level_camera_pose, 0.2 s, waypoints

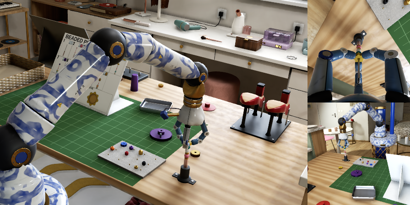R 160 677 1158, 1 100 1, 31 -1 95, 18, tips 0 -17 131, 15 8 132, -15 8 131. Camera 815, 3 42 91, 100 -7 0
R540669539501600501531499595018t500500500i500500500m500500500

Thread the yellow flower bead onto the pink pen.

R540669539500600501531499595017t500499500i500501500m499500500
